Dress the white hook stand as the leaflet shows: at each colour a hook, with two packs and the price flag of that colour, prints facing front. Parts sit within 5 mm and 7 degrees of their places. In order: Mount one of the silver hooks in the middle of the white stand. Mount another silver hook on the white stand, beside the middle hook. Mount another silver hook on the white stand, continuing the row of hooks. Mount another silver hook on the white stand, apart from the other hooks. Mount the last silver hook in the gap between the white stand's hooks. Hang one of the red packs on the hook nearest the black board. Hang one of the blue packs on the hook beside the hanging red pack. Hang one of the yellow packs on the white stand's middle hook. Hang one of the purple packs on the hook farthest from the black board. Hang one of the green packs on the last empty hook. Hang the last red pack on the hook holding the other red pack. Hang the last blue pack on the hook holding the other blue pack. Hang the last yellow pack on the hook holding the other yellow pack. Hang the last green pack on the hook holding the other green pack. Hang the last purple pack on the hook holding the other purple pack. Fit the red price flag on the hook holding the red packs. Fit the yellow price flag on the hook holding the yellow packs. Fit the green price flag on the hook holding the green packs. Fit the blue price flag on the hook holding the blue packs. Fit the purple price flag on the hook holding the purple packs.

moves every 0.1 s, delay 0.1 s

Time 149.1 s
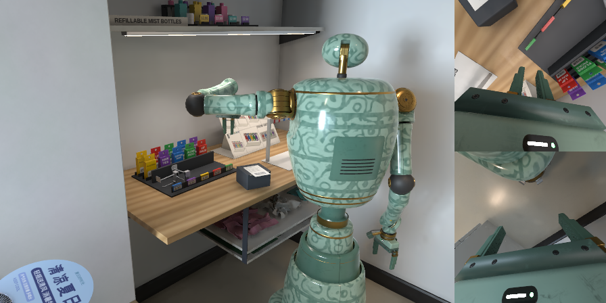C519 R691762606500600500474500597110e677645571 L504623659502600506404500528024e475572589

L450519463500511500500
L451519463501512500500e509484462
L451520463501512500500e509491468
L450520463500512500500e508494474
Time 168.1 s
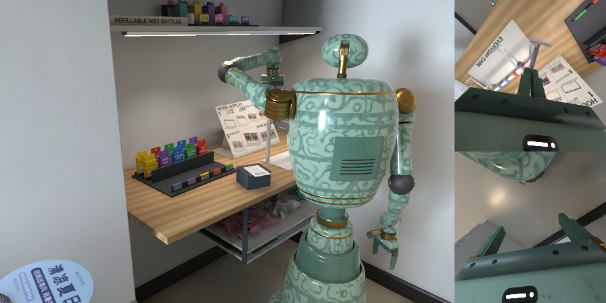C519 R691762606500600500474500597110e677645571 L563587691500600502401500513004e508546645

L549487530501471499500
L544500527501473499500
L534521521501475499500
L523538515501476499500e521518515
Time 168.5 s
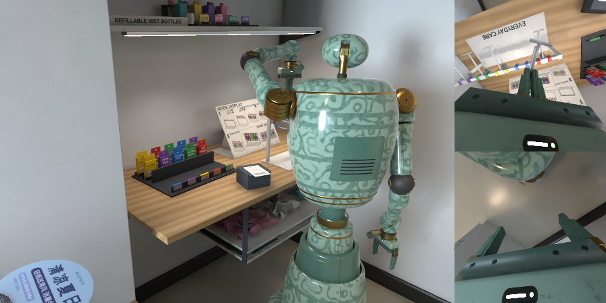C519 R691762606500600500474500597110e677645571 L584582704499600501404499471004e533537654

L512548508500476499500
L504548503500477499500
L499537501501482499500
L498523500501489499500
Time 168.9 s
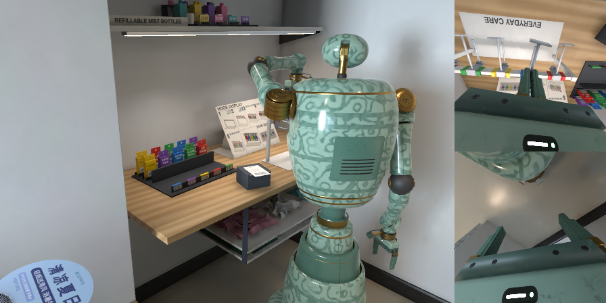C519 R691762606500600500474500597110e677645571 L591600708499600500420499440004e538545659

L499512499500495499500
L500505500500498500500
L500501500
hold
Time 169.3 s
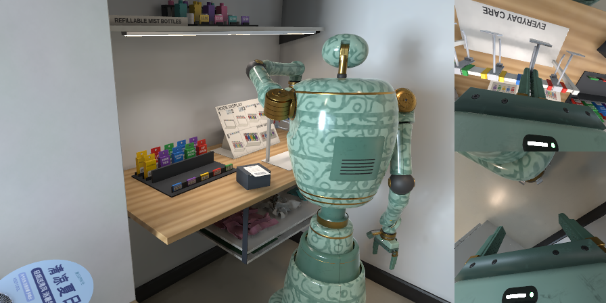C519 R691762606500600500474500597110e677645571 L591606708499600501427500431004e537548660

hold
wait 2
L499501500499499499500
L497503501
L496507503499500499500
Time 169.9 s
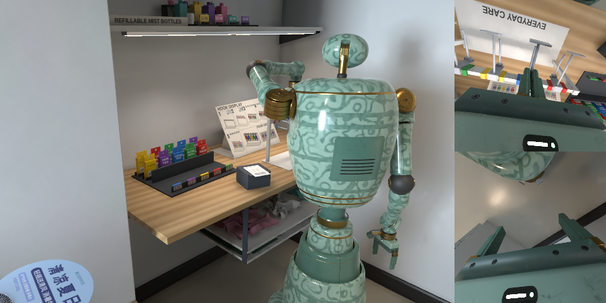C519 R691762606500600500474500597110e677645571 L591607708500600500428500431004e537548660

L497510503499500499500
L498513501
L499515500
L499514500
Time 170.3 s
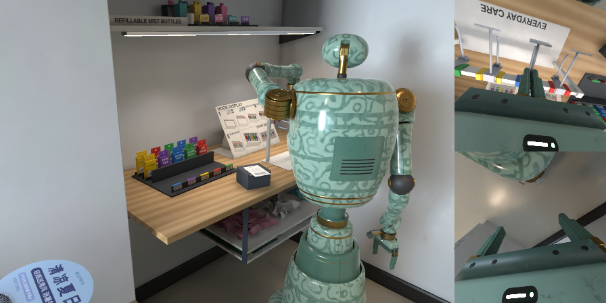C519 R691762606500600500474500597110e677645571 L590611709501600499428500431004e536551660

L500511500
L500506500
L500502499
hold
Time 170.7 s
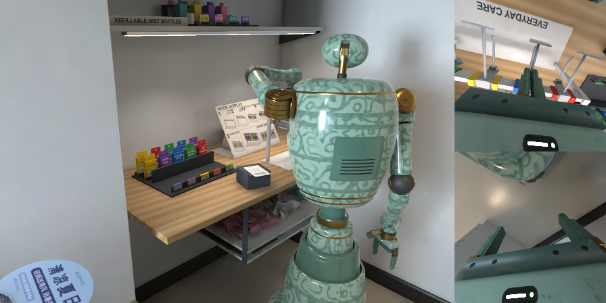C519 R691762606500600500474500597110e677645571 L590616709501600499428500431004e536554661

hold
L500501500499500500520
hold
hold
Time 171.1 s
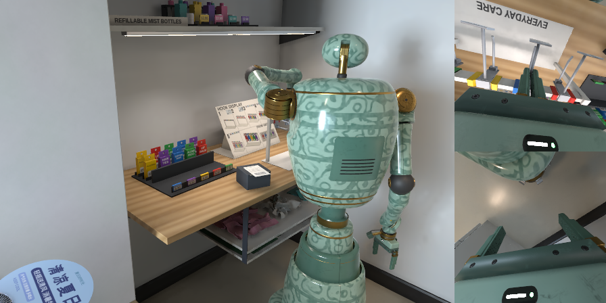C519 R691762606500600500474500597110e677645571 L589616709501600499428500431018e536554661

hold
L500498499
L500493499
L500486500
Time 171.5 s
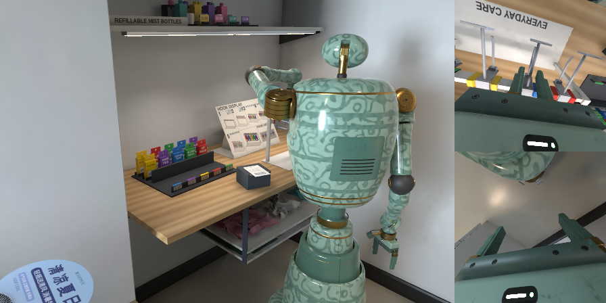C519 R691762606500600500474500597110e677645571 L589616709501600498428499431024e536554661

L497475499
L492469497501500500500
L478473493
L463483489501500501500
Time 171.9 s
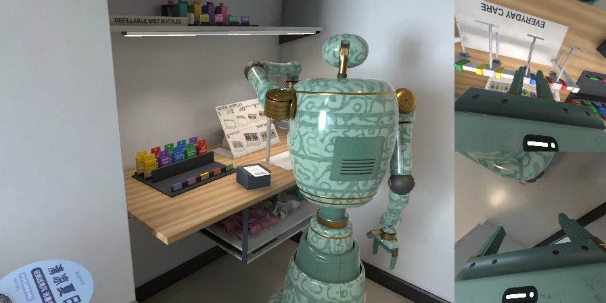C519 R691762606500600500474500597110e677645571 L587605708501600500428500431024e535549659

L449495485
L441505481501500501540
L437511480501499502540
L437513480501499502528
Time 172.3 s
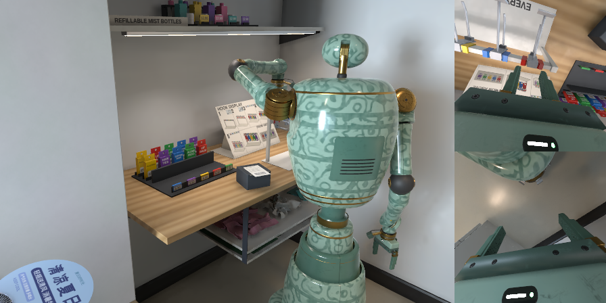C519 R691762606500600500474500597110e677645571 L565604702500600502428501431054e517546651

L438514480500500502500
L438514480500500502500
L438514480501499502500
L437515479
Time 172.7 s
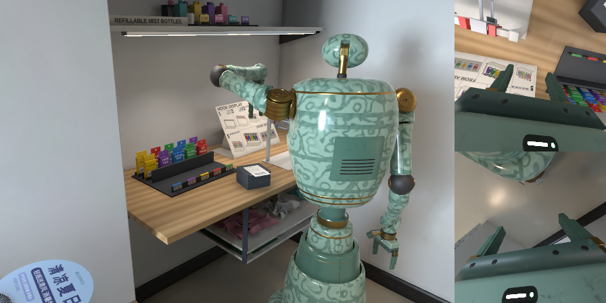C519 R691762606500600500474500597110e677645571 L538610694498600504428501430066e497551637

L438514479500500502500
L439514480501500502500
L439514481501499502500
L438514480501499502500
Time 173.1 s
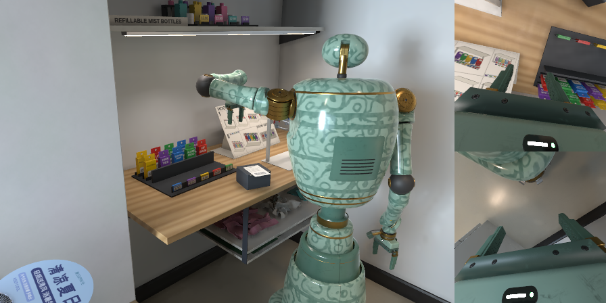C519 R691762606500600500474500597110e677645571 L515615687496600505429501430066e484559620

L438513480501500502500
L438513480501500502500
L438513480501499502500
L439513481501499502500
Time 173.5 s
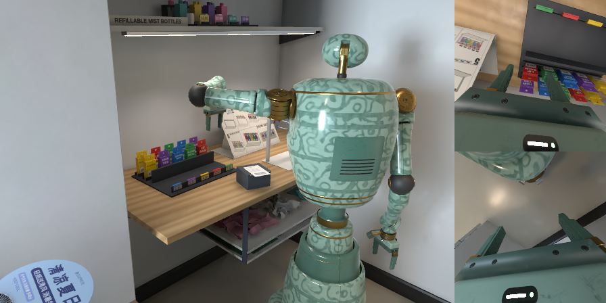C519 R691762606500600500474500597110e677645571 L489621679494600507429501430066e477566604

L439513481501499502500
L439513481501500503500
L438513481502500503500
L438513481
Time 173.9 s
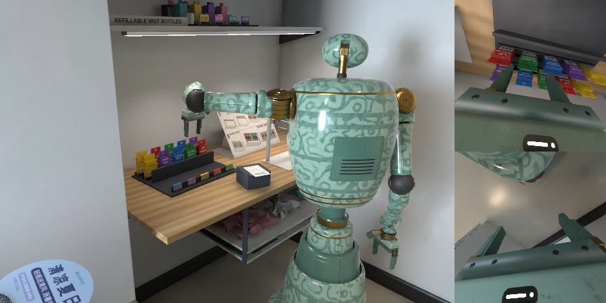C519 R691762606500600500474500597110e677645571 L459628670491599508430500429066e476570594

L438513480502499502500
L439513481
L444511483501499502500
L453509486501500503500
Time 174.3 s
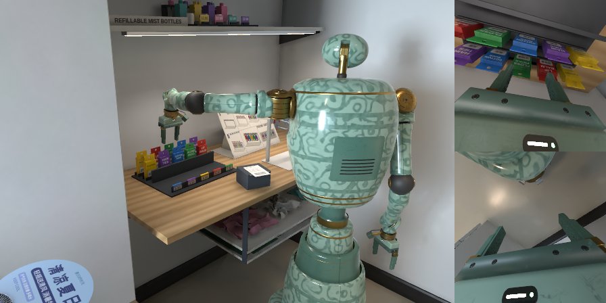C519 R691762606500600500474500597110e677645571 L433634661490599510430501428066e476571593

L466506491
L479504495501500502500e501498512
L489502498
hold
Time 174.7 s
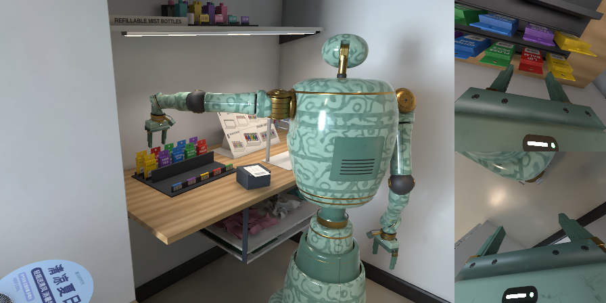C519 R691762606500600500474500597110e677645571 L420636657489599511430500428066e476572600

hold
hold
hold
L499503501501499500500
L498507502502499501500
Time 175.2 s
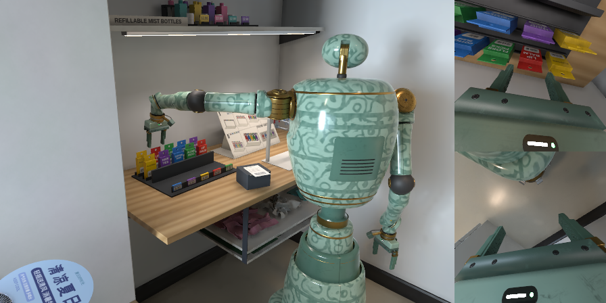C519 R691762606500600500474500597110e677645571 L419636658488599512430500428066e476571600

L498514502
L499519501
L500518501
L500513500
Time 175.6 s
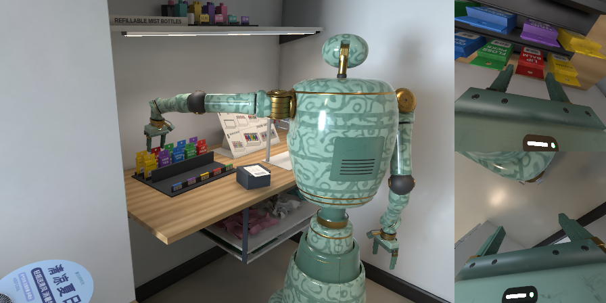C519 R691762606500600500474500597110e677645571 L419642658487598513431500428066e477573602

L500507499
hold
hold
L501500500500500500481
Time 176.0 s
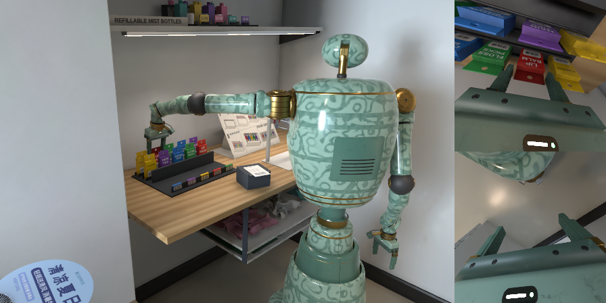C519 R691762606500600500474500597110e677645571 L418646658487598513431500428066e477574603

hold
hold
hold
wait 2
L500493500500500500490
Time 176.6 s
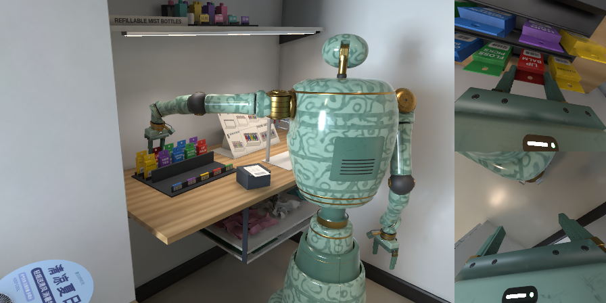C519 R691762606500600500474500597110e677645571 L419646658487598513431500428055e477574603

L500484500
L500470500
L500458499
L502446500
